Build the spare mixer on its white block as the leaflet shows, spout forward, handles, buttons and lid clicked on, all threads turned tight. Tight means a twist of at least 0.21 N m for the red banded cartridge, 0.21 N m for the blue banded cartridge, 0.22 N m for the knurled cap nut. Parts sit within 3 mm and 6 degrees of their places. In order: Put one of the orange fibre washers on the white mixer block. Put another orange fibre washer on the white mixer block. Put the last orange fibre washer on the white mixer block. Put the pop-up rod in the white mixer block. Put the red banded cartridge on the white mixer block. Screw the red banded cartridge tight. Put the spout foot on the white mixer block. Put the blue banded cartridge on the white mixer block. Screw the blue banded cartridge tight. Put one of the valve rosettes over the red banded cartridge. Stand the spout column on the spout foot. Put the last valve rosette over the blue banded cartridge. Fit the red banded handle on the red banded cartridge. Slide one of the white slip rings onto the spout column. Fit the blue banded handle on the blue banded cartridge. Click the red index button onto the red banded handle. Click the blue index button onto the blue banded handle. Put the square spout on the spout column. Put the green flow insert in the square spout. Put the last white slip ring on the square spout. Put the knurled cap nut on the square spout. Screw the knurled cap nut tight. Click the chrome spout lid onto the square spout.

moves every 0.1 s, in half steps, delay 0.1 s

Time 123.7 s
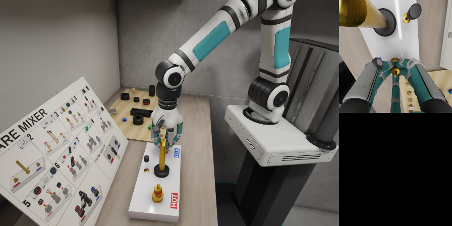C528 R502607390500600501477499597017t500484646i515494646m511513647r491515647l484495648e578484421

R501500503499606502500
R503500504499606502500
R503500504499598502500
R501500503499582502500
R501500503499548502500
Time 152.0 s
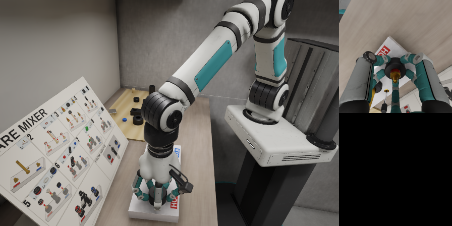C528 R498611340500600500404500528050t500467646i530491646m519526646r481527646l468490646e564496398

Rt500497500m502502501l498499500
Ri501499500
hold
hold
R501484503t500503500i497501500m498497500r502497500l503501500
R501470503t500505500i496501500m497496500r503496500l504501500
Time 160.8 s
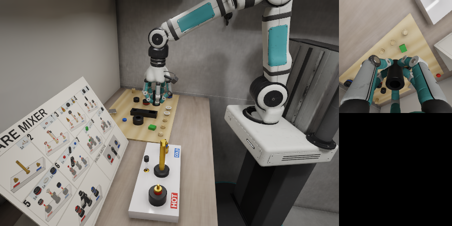C528 R491589440500600501402500518028t500478646i520493646m513518646r487518646l479493646e582482433

R514472384498496499500
R515470382498496499500
R515470382497496501500
R514470384497496501500
R514472384498496499500
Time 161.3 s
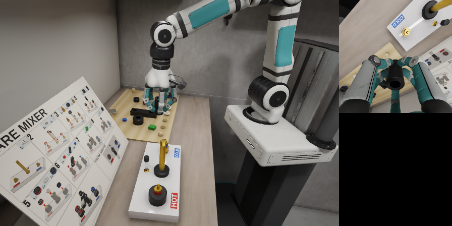C528 R495582408500600501401499514028t500478646i520493646m513518646r487518646l479493646e587481428

R513474381498494499500
R513476381
R513478386498496499500m489487491r511486490
R511486401498496499500
R509492421
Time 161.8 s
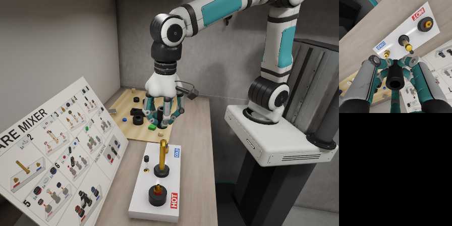C528 R498576376500600501400500510028t500478646i520493646m513518646r487517646l479493646e585482423

R508498445497498501500
R505502466
R504506484
R500504496
hold
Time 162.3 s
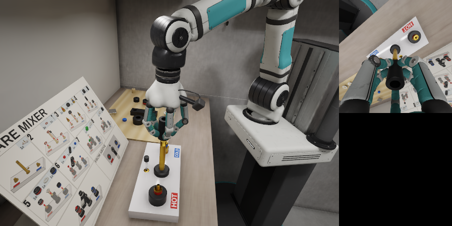C528 R500577365500600500400500509028t500478646i520493646m513518646r487517646l479493646e581483418

R501498503
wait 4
R503498504
R502498505
hold
hold
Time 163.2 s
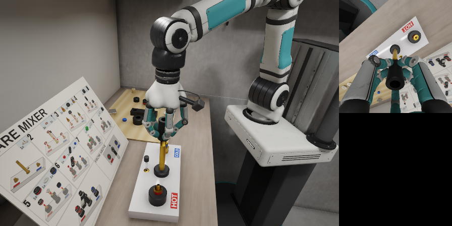C528 R500577365500600500400500509028t500478646i520493646m513518646r487517646l479493646e581483418

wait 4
R504502502
R505508503
R505512503
R503514504
R501522503
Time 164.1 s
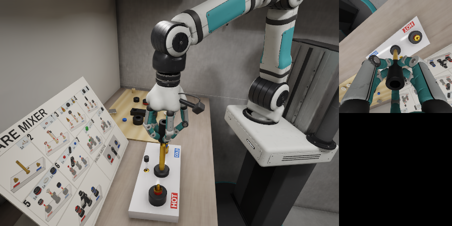C528 R500579365500600500400500509028t500478646i520493646m513518646r487517646l479493646e581483418

R501532503
R504546502
R504556502
R501562503
R503564504
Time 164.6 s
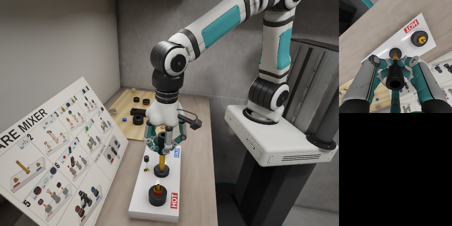C528 R500591365500600500400500509028t500478646i520493646m513518646r487518646l479493646e578485416

R503558504
R504550502
R502536501
R501522503
R503508504
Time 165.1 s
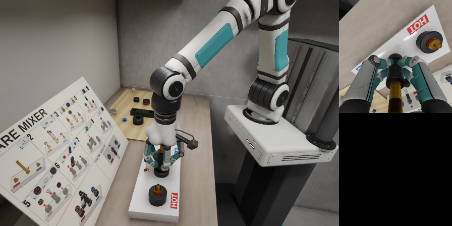C528 R500605365500600500400500509028t500478646i520493646m513518646r487518646l479493646e572487412

Rr511486492
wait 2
Rt500506497i491502496m494493496r506493496l509502496
Rt500499500i499500500m500499500r500500499l501500500
Ri501500500m500501500l499500500
Rr500500499
Rt500500499i500500499m500500499r500500499l500500499
Rt500499500i501499500m500500499r499501500l499499500
Rt500495500i505498500m503503500r497504500l495498500
Rt500495500i506498500m504505500r497504500l495498500
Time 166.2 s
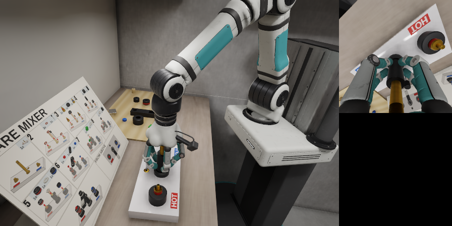C528 R500606366500600500400500509033t500476646i523493646m514520646r486520646l477493646e572487412

Rt500496500i504499500m503504500
Rm501502500
hold
hold
R502486501
R502468501
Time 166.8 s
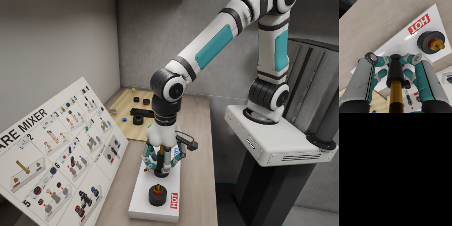C528 R500606366500600500400500509043t500471646i527491646m517524646r483524646l472491646e572487412

R501444503
R501426503
R502416501
R503418504t500497500i503499500m501501500r499502500l498499500
R495428518500502500500t500494500i506498500m503504500r496505500l494498500
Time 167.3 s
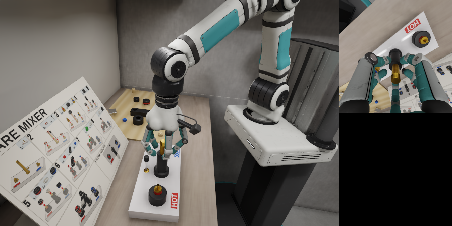C528 R500591365500600500400500509043t500471646i527491646m517524646r483524646l472491646e578485416

R486444538501506498500t500491500i509497500m505507500r495507500l491497500
R474470568501512498500
R467492594500516500500
R462514607500516500500
R463530608502514501500
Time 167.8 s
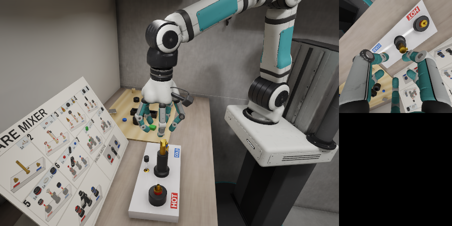C528 R495579379500600500401500517060t500462646i536488646m522531646r478531646l463488646e581483421

R463540608502512501500
R466540607502512501500
R466540607502512501500
R466540607502512501500
R463542608500510500500
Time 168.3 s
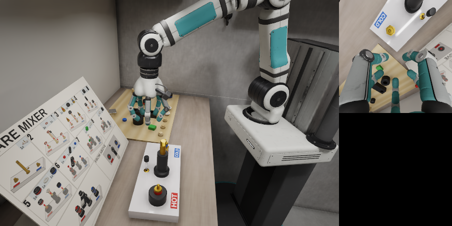C528 R485589407500600500404500528061t500461646i537488646m522531646r478531646l463488646e575484426

R464542606500510500500
R464542606501512503500
R466538602502512501500
R472534588502510501500
R478532568502508501500
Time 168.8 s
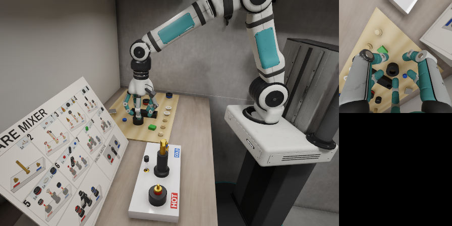C528 R474601436501600499408501538061t500461646i537488646m522531646r478531646l463488646e563489433

R488528543
R491522525
R497514510
R501508503
hold
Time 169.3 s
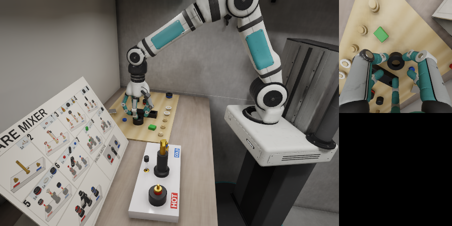C528 R470608447500600500409500542061t500461646i537488646m522531646r478531646l463488646e557492436

R502500501
hold
R502498501500502500500
hold
hold
hold
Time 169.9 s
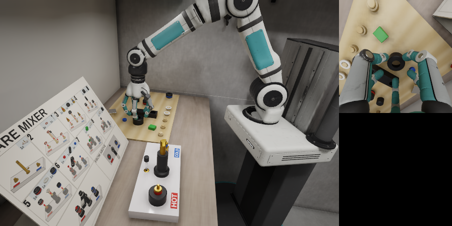C528 R471609447500600500409500542061t500461646i537488646m522531646r478531646l463488646e556492436

hold
hold
hold
R503498499
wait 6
R500506500
R498514499t500501500i499500500m500499500r500499500l501500500
R498524499r501499500
R500530500t500504499i493502498m496495498r504495498l506502498
R502528501t500502500i498501500m499499500r501499500l502501500
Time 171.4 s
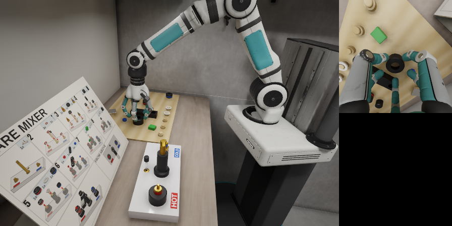C528 R470612446500600500409500542060t500462646i536488646m523531646r478530646l463488646e555493436

R502522501t500504501i497501501m498498501r502497501l503501501
Rt500503501i498501501m499498501l502501501
R502502501t500504501i496501501m498497501r502497501l503501501
R502498501t500505500i495501500m497496500r503496500l504501500
Rt500506500i495501500m497496500r503495500l505501500
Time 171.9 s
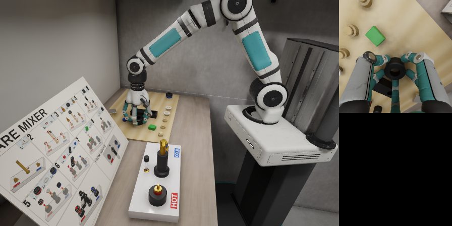C528 R470617446500600500409500542050t500467647i532490647m520527647r481527647l468490647e552495437

Rt500501500i494502500m497496500r501499500l505502500
Rt500504499i496501499m498497499r503496499l503501499
R502496501t500509496i490503495m494492496r507490495l510503496
R502486501t500514494i484505491m490486492r511484491l517505492
R504474497499498502500t500515493i482506491m489485491r512483490l519506491
R514458478499492502500
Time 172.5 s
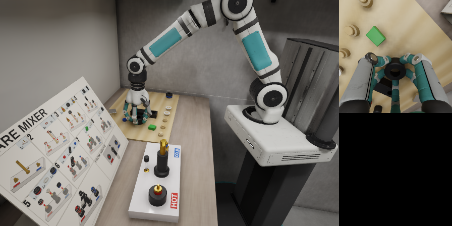C528 R470616446500600500409500542044t500470647i528491646m517524646r482525647l470491647e553495437

R527450455500484500500
R539448430500476500500
R548454412500472500500
R555460405500468500500
R558464404500468500500
